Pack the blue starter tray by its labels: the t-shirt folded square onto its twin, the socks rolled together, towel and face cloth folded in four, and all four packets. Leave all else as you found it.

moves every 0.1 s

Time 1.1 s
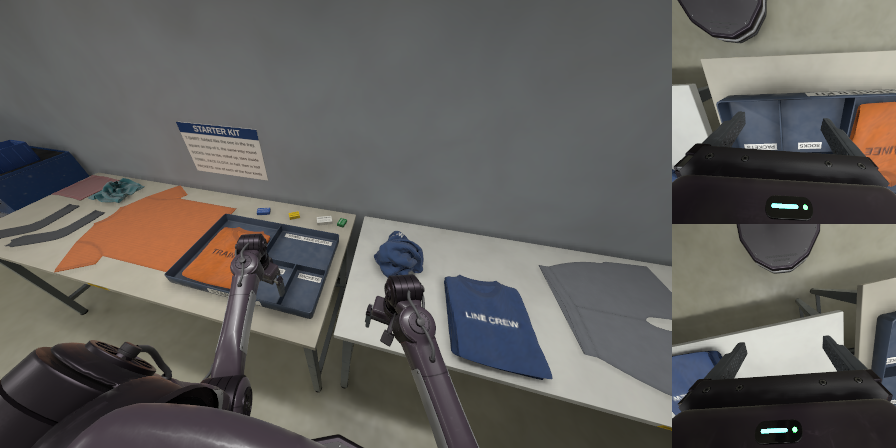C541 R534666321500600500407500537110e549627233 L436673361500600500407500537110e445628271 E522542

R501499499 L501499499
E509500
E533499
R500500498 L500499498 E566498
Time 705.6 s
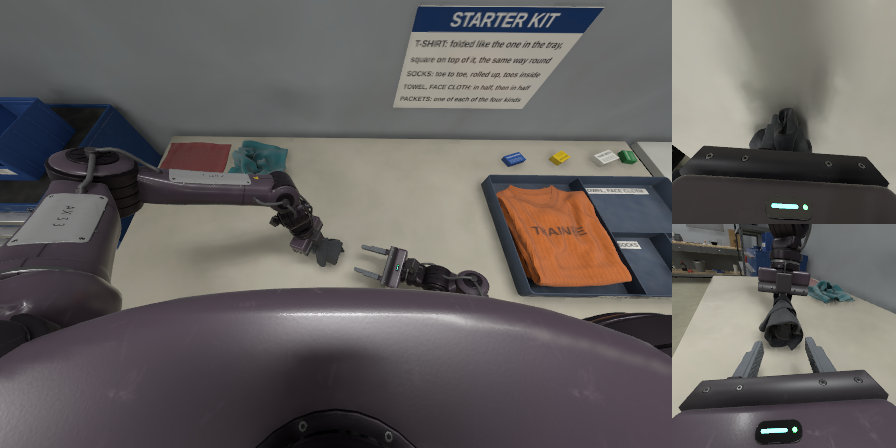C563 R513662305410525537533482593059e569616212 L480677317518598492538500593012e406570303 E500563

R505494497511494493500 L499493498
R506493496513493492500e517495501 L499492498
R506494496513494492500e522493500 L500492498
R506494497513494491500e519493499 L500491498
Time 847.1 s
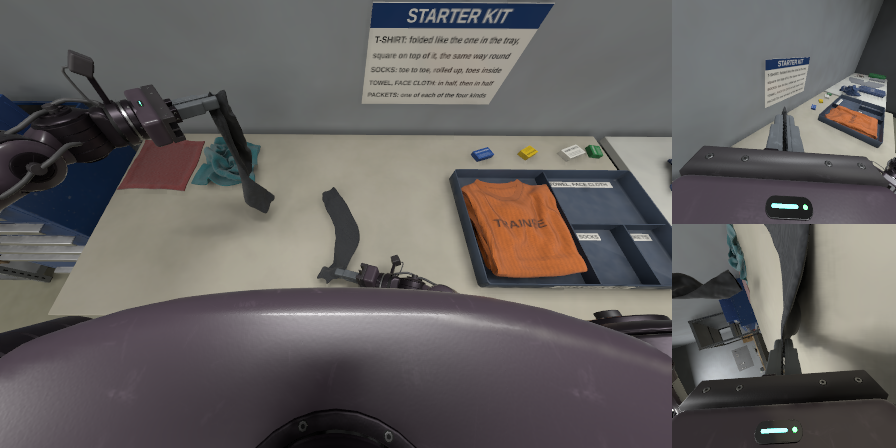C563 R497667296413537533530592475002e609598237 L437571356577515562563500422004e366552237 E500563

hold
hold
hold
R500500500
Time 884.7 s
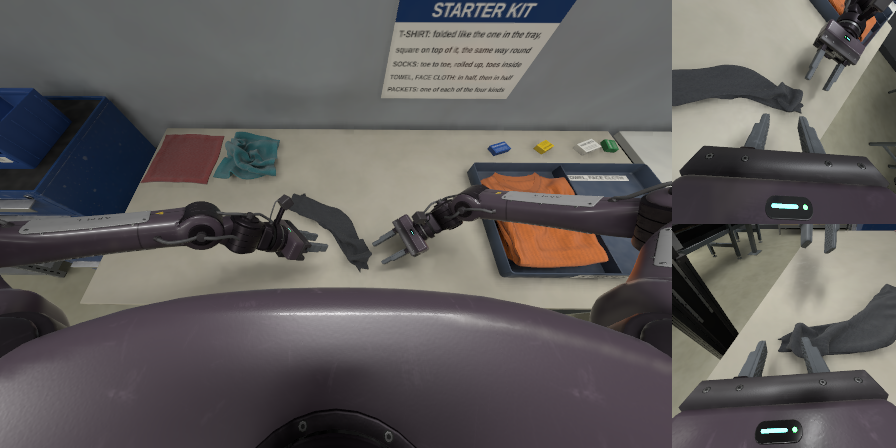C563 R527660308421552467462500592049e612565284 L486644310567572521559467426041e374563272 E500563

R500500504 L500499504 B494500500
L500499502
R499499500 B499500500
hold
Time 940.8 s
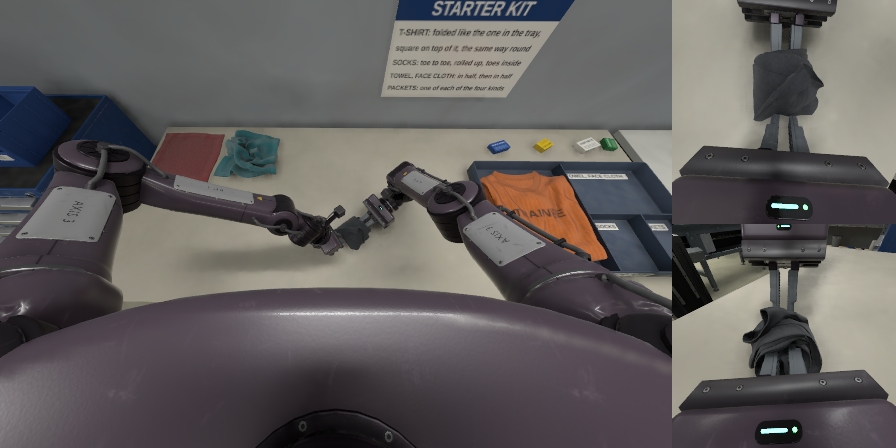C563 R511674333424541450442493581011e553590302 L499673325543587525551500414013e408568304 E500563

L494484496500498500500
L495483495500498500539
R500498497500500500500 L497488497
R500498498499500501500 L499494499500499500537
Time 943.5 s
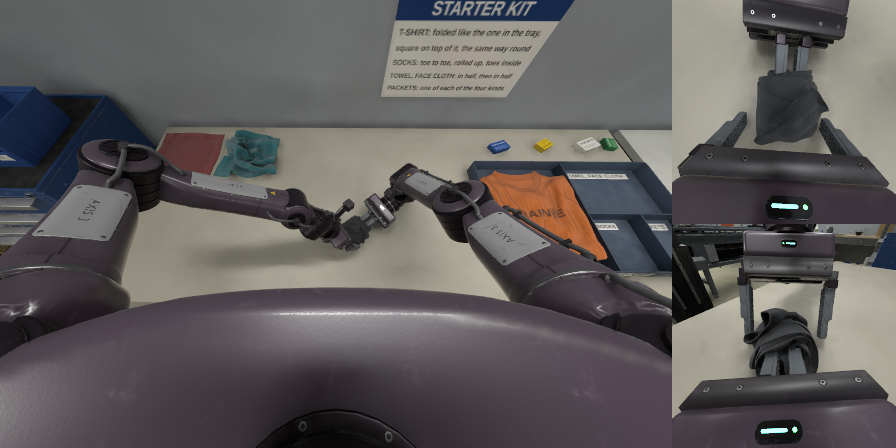C563 R511672332421534449442488581011e556590303 L506674330542587527554500416106e414571306 E500563

R500497498503499504500 L507507503
R500497497502500503500 L505505502
hold
R500498497501500500500 L501500499
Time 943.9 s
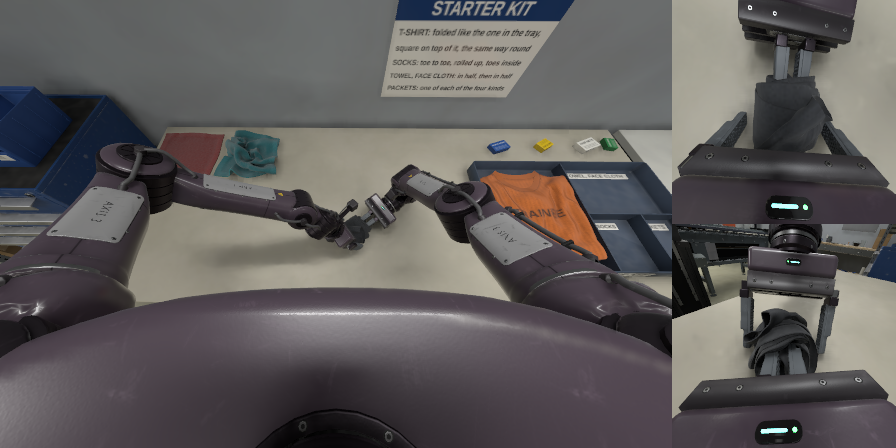C563 R511672332420532450443483580011e556590302 L509677332542587527554500416106e417572306 E500563

hold
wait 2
L499499499500500500492
hold
hold
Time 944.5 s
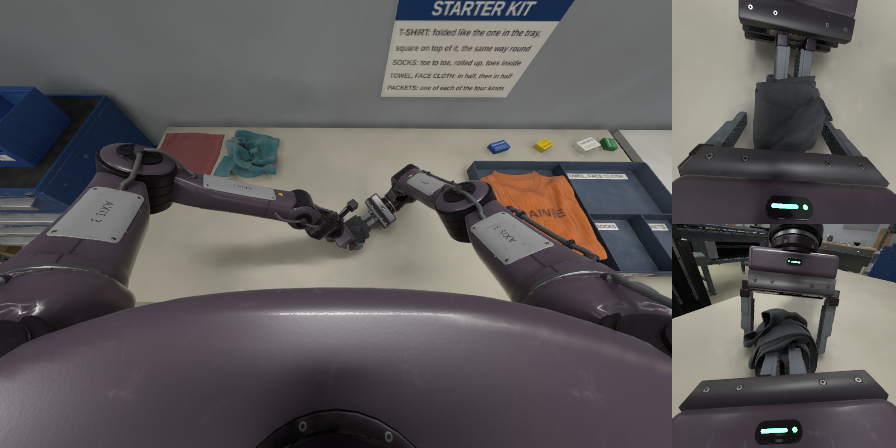C563 R511672332420532450443482580011e557590302 L509677332542587527554500416106e417572306 E500563

hold
hold
hold
L500499499500500500492
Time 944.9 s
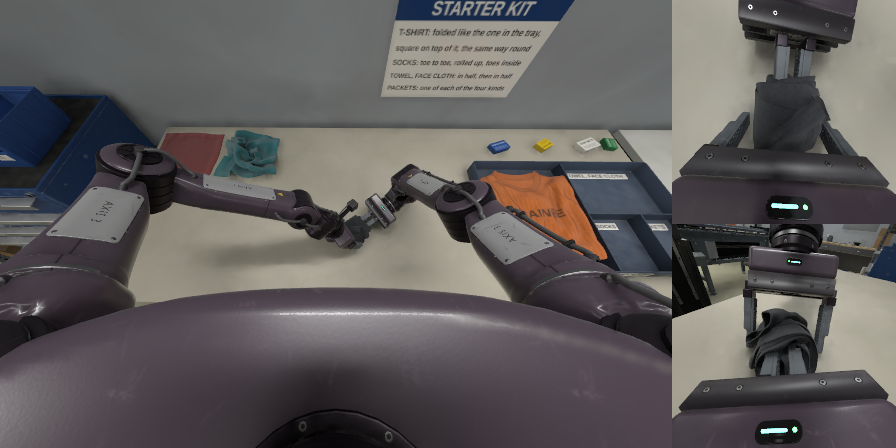C563 R511672332420532450443482580011e557590302 L509677332542587527554500416098e417572306 E500563

R500496498
R500494498 L500499499500500500492
R500493498 L500498499
R499493497 L499497499500500500492
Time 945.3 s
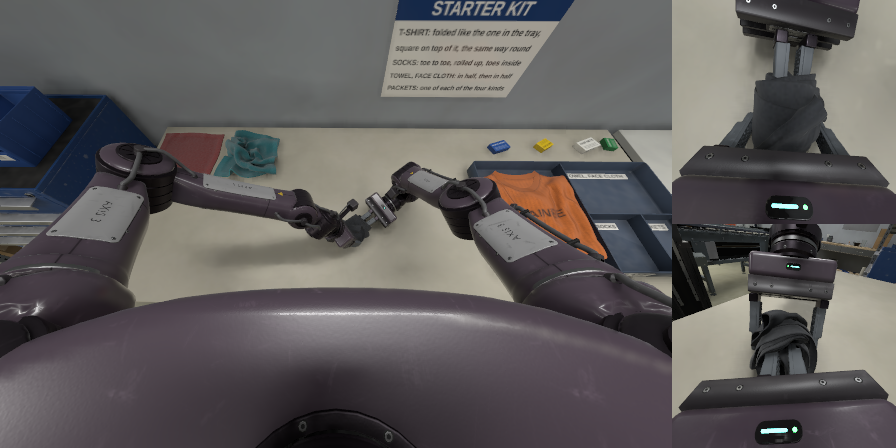C563 R511670332420532450443482580011e558588303 L509676332542587527554500416075e417572306 E500563

R499494497 L499497499
R500495498 L499497498500500500492
hold
L499499499500500500492
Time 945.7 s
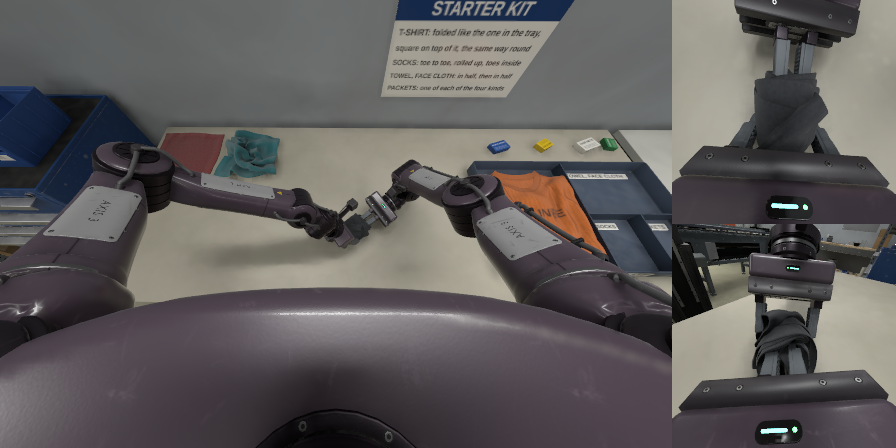C563 R511669332420532450443482580011e559587304 L509675331542587527554500416059e417572306 E500563

hold
L499499499501500500492
L500499499
L500499499500500500492
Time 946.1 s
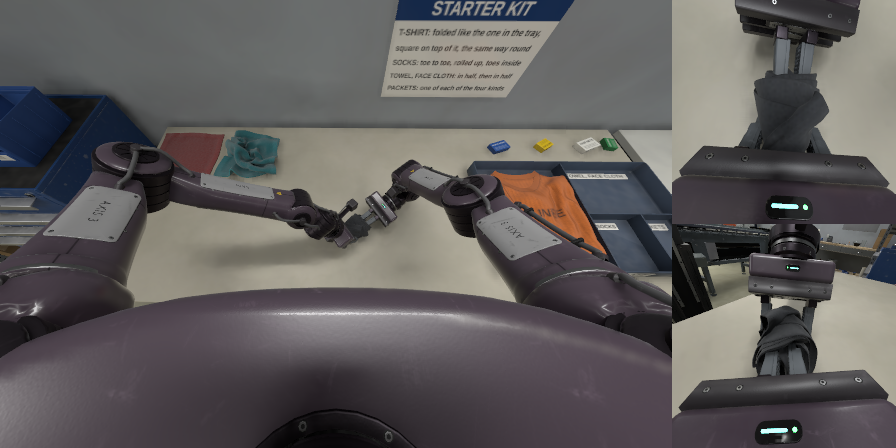C563 R511669332420532450443482580010e559587304 L508675331542587527554501416044e416572306 E500563

hold
L500499500500500500497
hold
hold
R499498497
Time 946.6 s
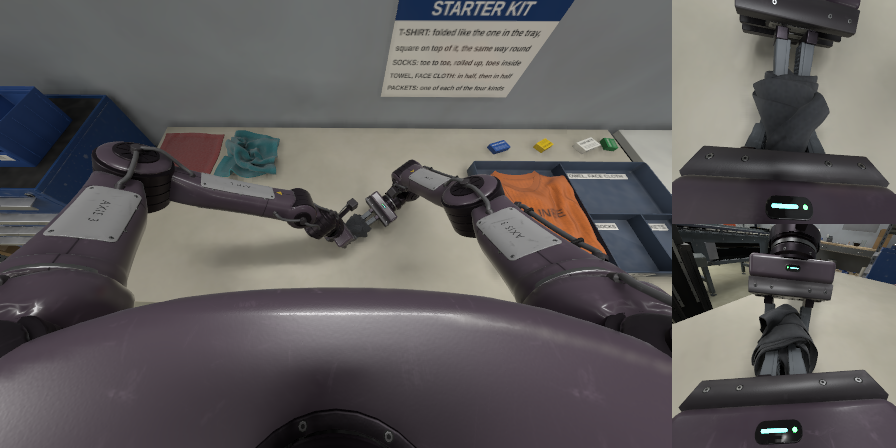C563 R511669332420532450443482580010e559587304 L508675331542587527554500416040e417572306 E500563

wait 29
L500500499500500500492
hold
hold
hold
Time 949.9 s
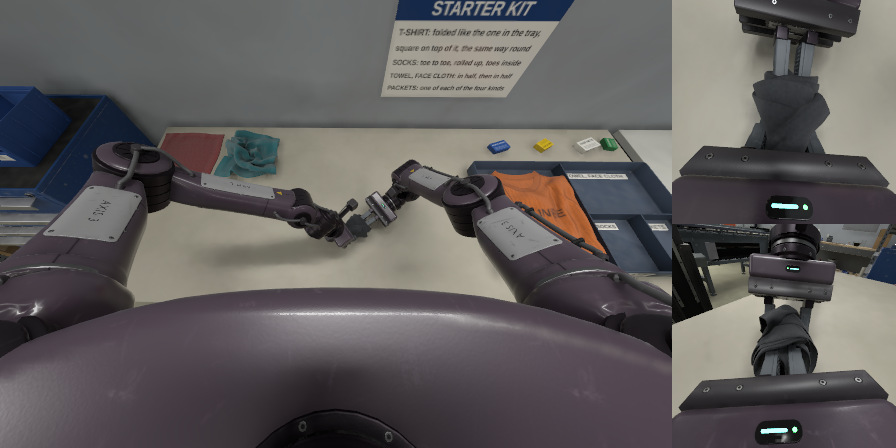C563 R511669332420532450443482580010e559587304 L508675331542587527554500416036e417572306 E500563

hold
L500499499500500500492
hold
L500499500500500500492
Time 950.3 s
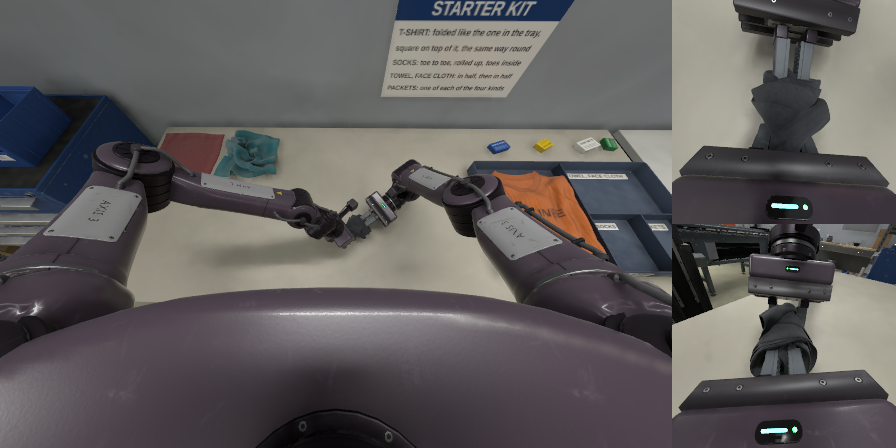C563 R511668332420532450443482580010e559587304 L508676331541587526553500416024e417572306 E500563

hold
L500498500500500500492
hold
hold
hold
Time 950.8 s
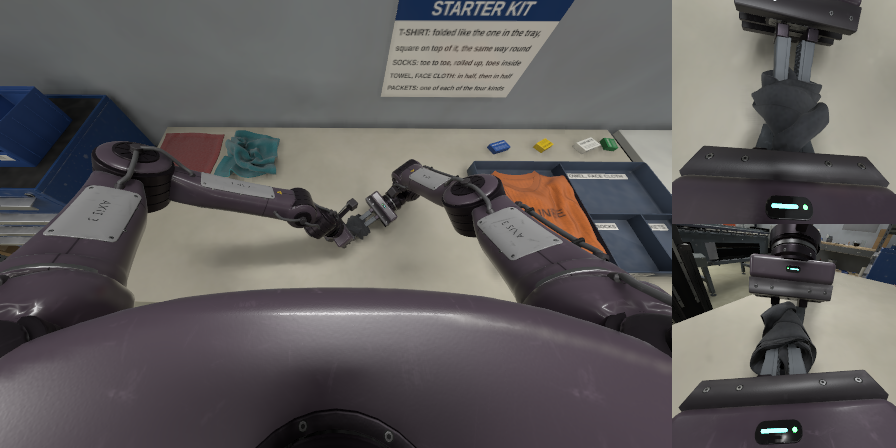C563 R511668333420532450443482580010e559587304 L508675331541587526553500415021e417572307 E500563

L501499500501500499492
hold
hold
R499499497
L500499499500500500492
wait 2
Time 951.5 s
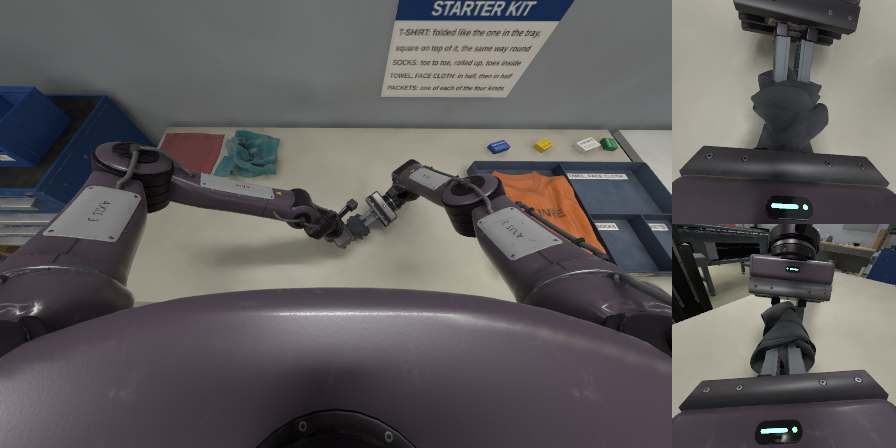C563 R511668333420532450443482580010e559587304 L508676331542587527553500415019e416572306 E500563

L501499500
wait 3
R501498498
R503497499
R506496501
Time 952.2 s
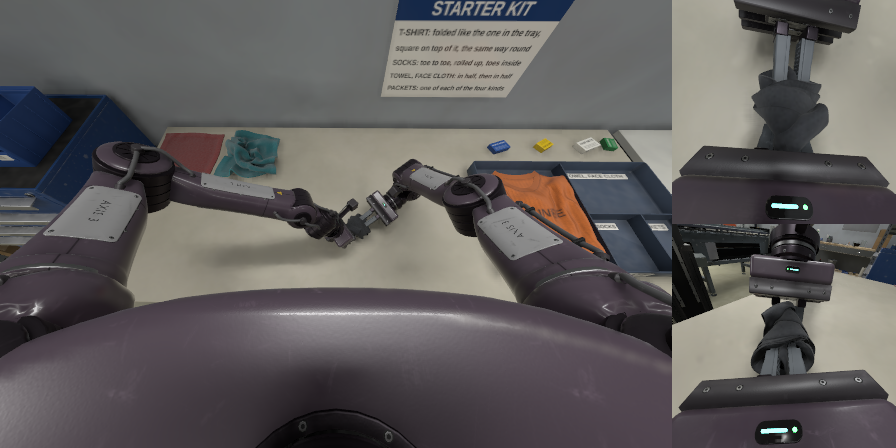C563 R512668333420532450443482580010e559587304 L509675331542587527553500415019e417572306 E500563

R508495503
R510495504
R509495504
R507495502
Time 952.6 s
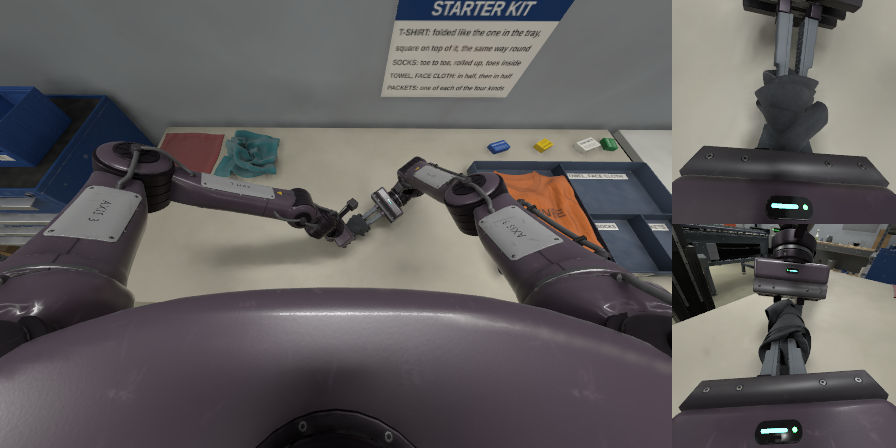C563 R516667335420532450443482580011e560586304 L509675332542587527553500415018e417572306 E500563

R504496501
R502497499
hold
hold
hold
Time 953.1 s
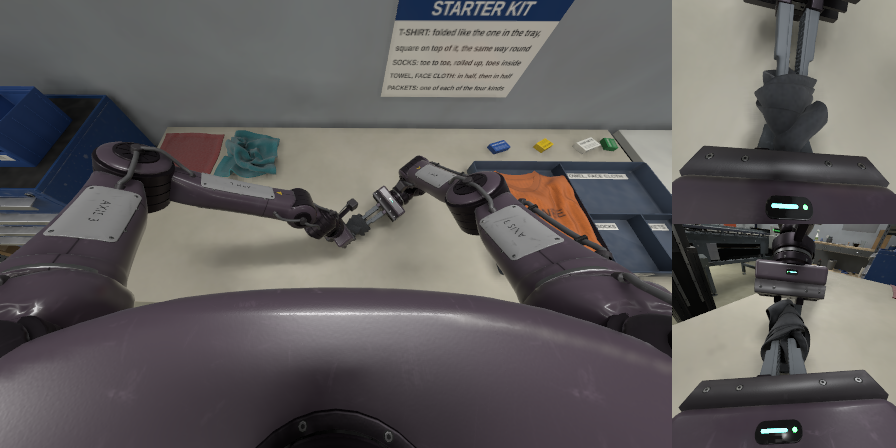C563 R517666336420532450443482580011e560586304 L508675331542587527553500415018e417572306 E500563

L497499497
L494499495
L490499494
L488499492
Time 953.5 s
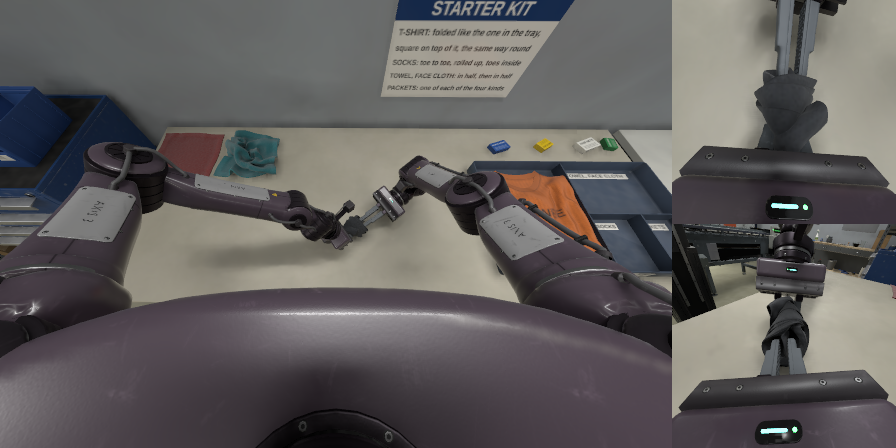C563 R517666336420532450443482580011e560586304 L505675330542587527553500415018e414571306 E500563

L487498492
L488498492
L488498492
L489497491
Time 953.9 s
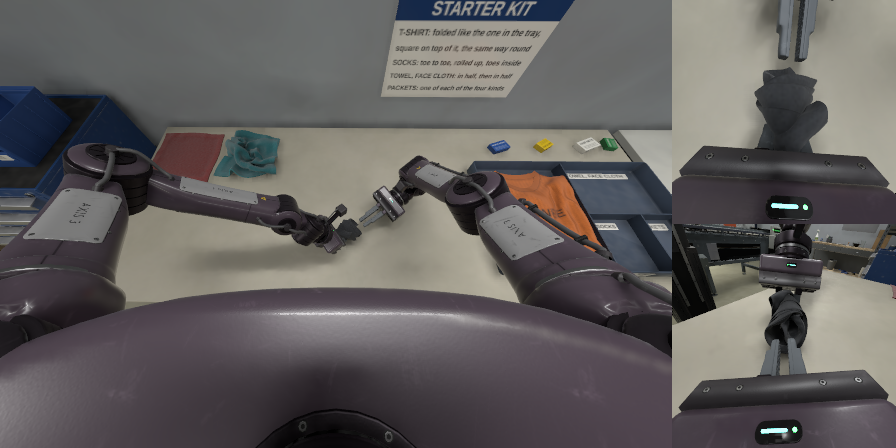C563 R517666336420532450443482580011e560586304 L500675326542587527554500416018e409570304 E500563

L490497493
L493497495
L497498497
hold
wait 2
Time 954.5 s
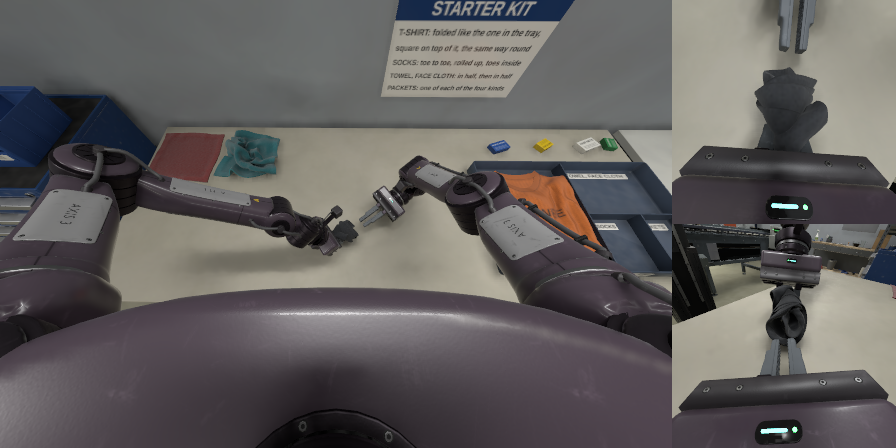C563 R517666336420532450443482580011e560586304 L498674325542587527553500415018e406569303 E500563

hold
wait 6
R500497498503499501500 L499494499
R500495498507498502500 L499489499
R500493498512497504500 L500484499e497489502
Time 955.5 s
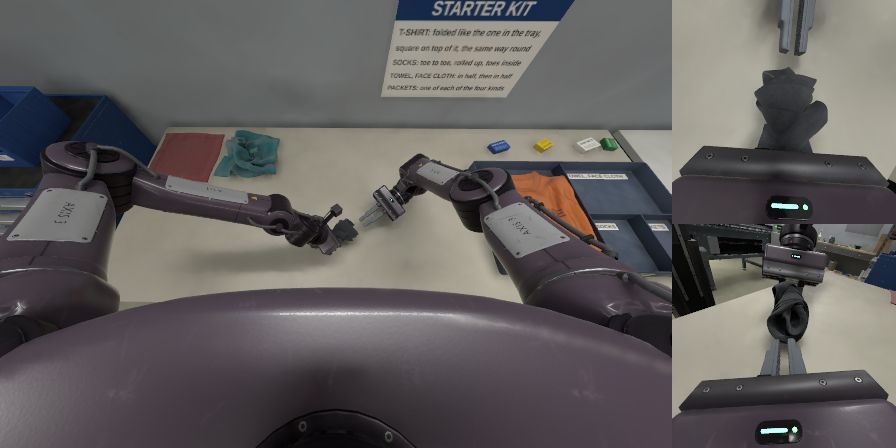C563 R517665336420534450441475577011e562584305 L498671325542587527553500415018e405568303 E500563

R500491498516495505500e518487504 L500480499e498486502
R500490498517495505500e522486503 L500479499
R501490498517495505500e521489500 L501480499
R501491498516494505500e520489499 L500483499
